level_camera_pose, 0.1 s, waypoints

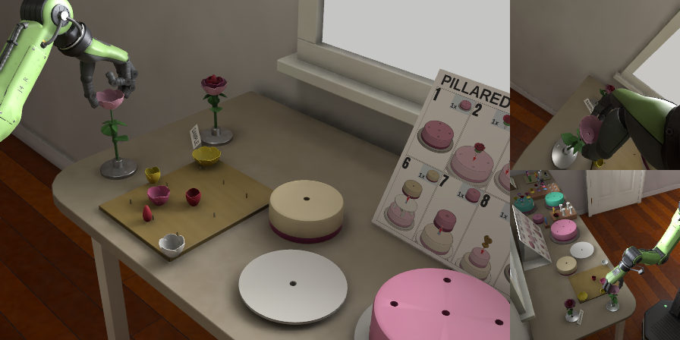R -288 562 1196, 1 100 2, 72 -2 69, 50, tips 15 13 125, 24 78 125, 6 78 125, -10 41 65. Base. Camera 734, 0 52 85, 100 0 0
R428641549501600502572498569050t500500500i500500500m500500500r500500500 B500500500

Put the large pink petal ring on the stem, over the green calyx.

R428643549502600501572498569047t500501500i500498500m500499500
